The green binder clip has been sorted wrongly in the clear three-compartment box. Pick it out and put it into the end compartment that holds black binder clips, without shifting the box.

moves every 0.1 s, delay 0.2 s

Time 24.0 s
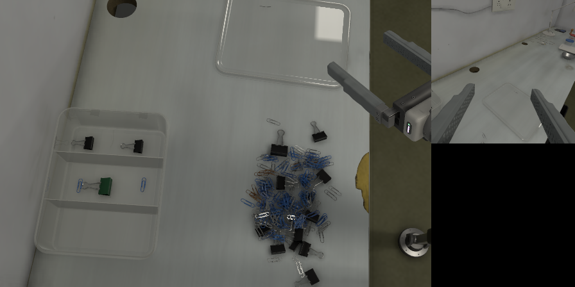C567 R552646345454537581586498551080e648569292

hold
R495503499500498500500
R486508496499494500500
R475514493498490499500
R467519491497486498500
R461523489496484497500
R458526487495483496500
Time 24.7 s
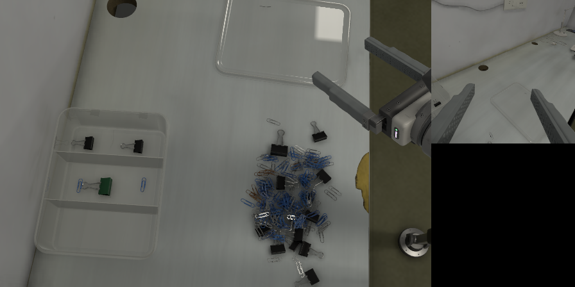C567 R541652342443540571577498563080e643570294

R457528486494482494500
R456530486493482493466
R456530485494482493500
R454533484495482493500
R453534484496482494500
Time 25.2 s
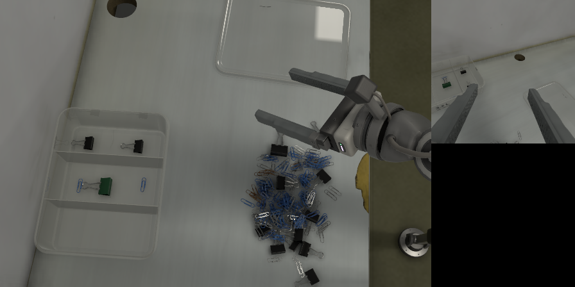C567 R521665336431552549557498582057e629575302

R453534484496483494500
R453535485496485493500
R454535486496486492500e458528500
R461532488497489492500
R472524491498492493500
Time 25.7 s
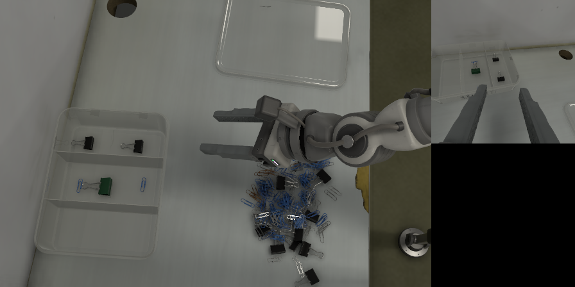C567 R497683329428564525532499595046e609587309

R477518493498494495500
R478514494499495496500
R477517495499495495500
R469524493499493493500e468540477
R463532494499493492500e466548492
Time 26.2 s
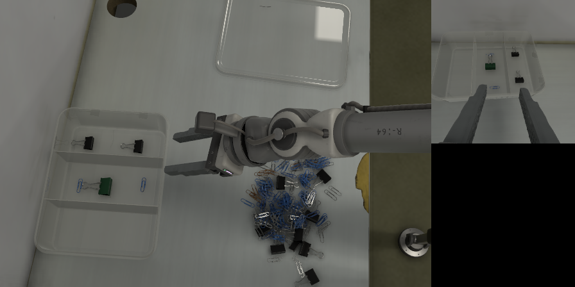C567 R484694325432572515521500598046e593599289

R464533494499493493500e469549500
R470527496499494496500
R478519498500496499500
R486512499500498500500
R493505500
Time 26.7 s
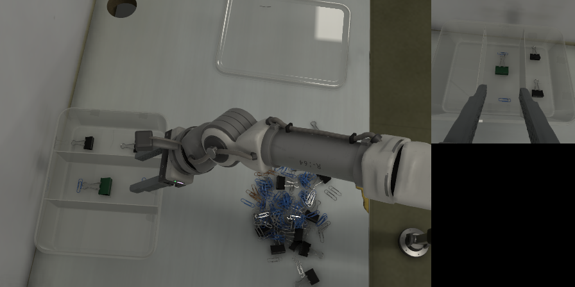C567 R468709323439579506510500600046e579622288

hold
hold
hold
R495507500
R489514500500499500500
R483523501
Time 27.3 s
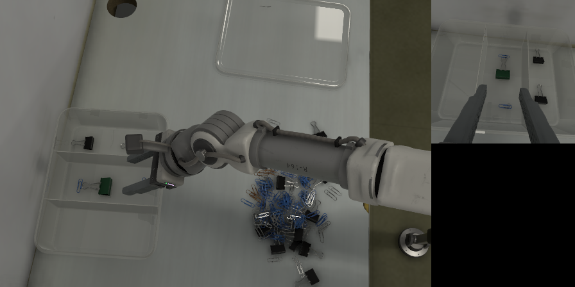C567 R466710323439579506509500600046e577625289

R479525502
R477529503
R478528502
R481524501
R485519501
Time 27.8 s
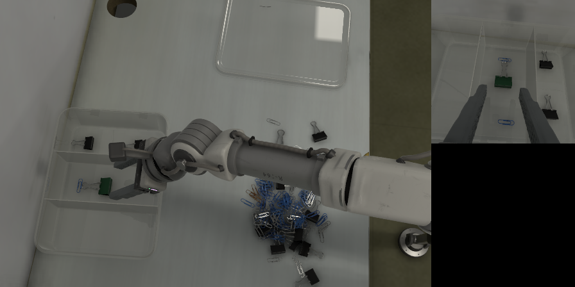C567 R457722324439579505508500600046e572646294

R490512501
R494508501
R496503500
hold
hold
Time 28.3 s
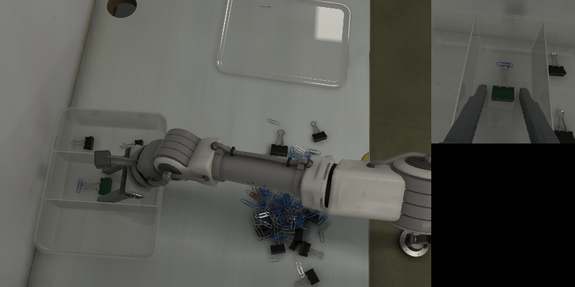C567 R452729324439579505508500600046e572662300

hold
hold
R500500499500500500460
R500500500500500500460
R500500500500500500460
R500500500500500500490
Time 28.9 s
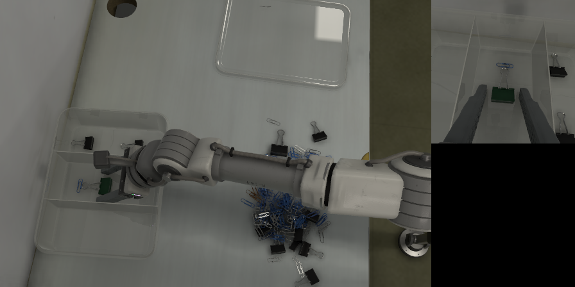C567 R451729324439579505508500600035e572662301

R500495500500500500490
R500485500500500500490
R500472500
R500462500
R501461503
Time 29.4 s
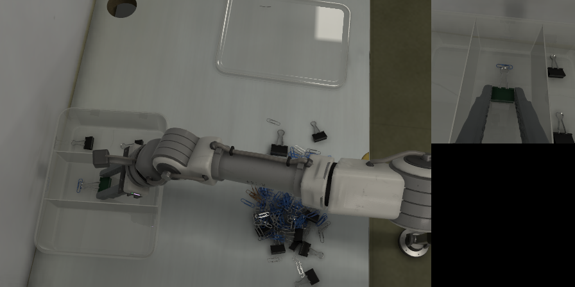C567 R451725324439579505508500600031e571657299

R502467504
R501479504
R500490502
hold
R500500500
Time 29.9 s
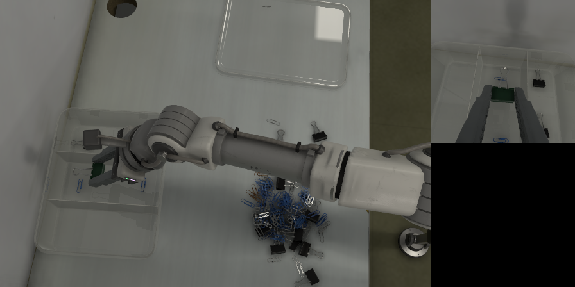C567 R452710325439579505508500600031e572648298

hold
R500500501
R502500509
R504500519
R507499530
R508501536
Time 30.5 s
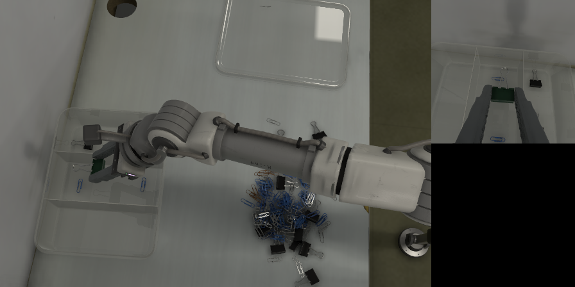C567 R452710329439579505508500600031e572648300

R508509536
R506519530
R504530520
R502535509
R500533502
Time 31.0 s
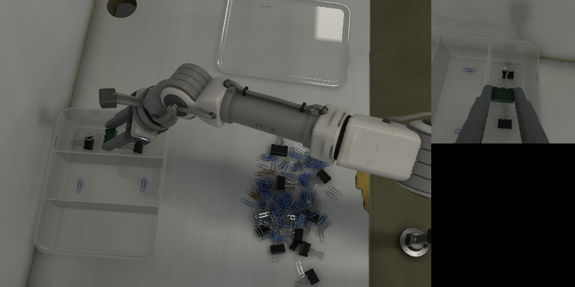C567 R456716344439579505508500600031e573653310

R500526501
R500516501
R500510500
hold
hold
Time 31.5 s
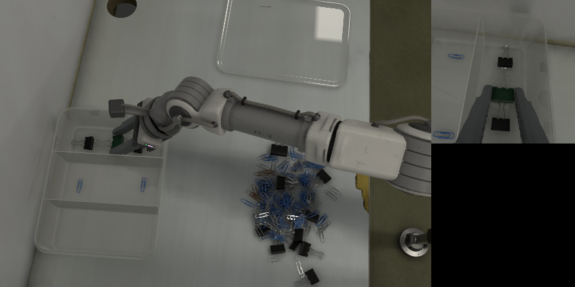C567 R456728345439579505508500600031e574662312

hold
R500500500500500500510
R500500500500500500508
hold
hold
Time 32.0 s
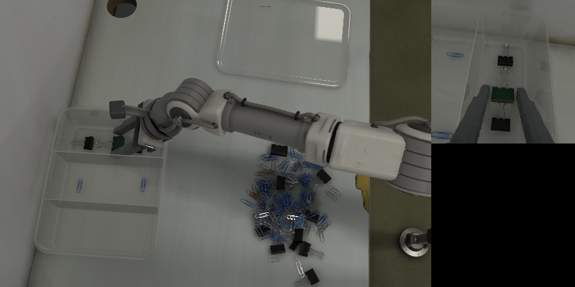C567 R456728345439579505508500600039e574663313

R501499500
R506492500
R512482499
R520471498
R526464498500500501500e508430486
R529455498500500503500
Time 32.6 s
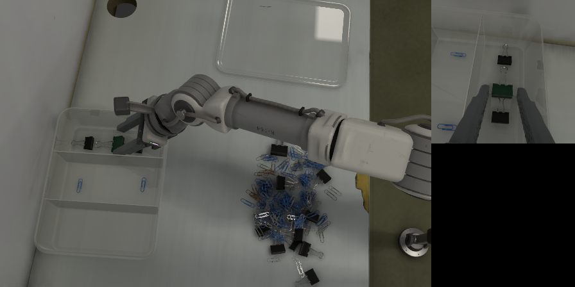C567 R460722345439579505508500600039e573647306

R529451497500500505500
R524448498501500508500
R518447499501500509540
R510454500500500508540
R504467500500500505537
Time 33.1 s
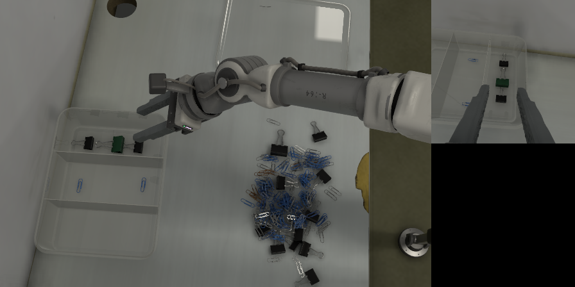C567 R473697344430571506508500600043e585612305

R501483501
R500493500
hold
hold
hold
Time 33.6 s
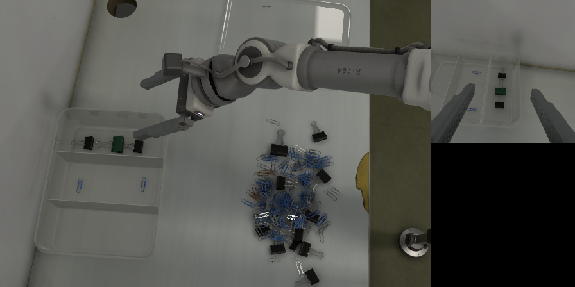C567 R474687344427568506508500600080e589606305

hold
hold
hold
hold
hold
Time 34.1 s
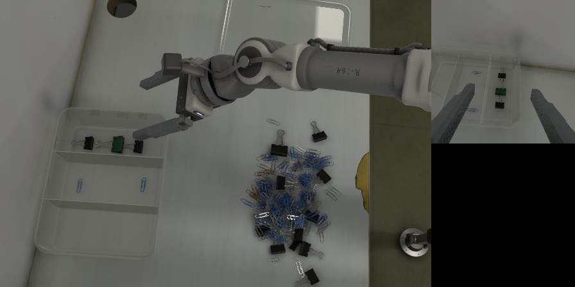C567 R474688344427568506508500600080e589606305

hold
hold
hold
hold
hold
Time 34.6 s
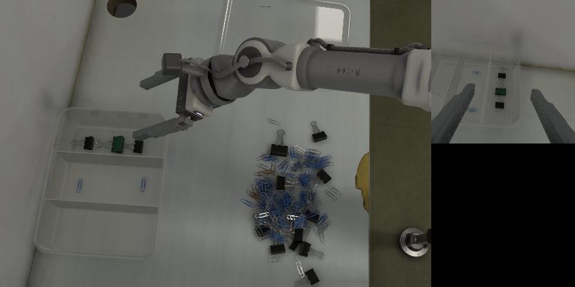C567 R474688344427568506508500600080e589606305

done
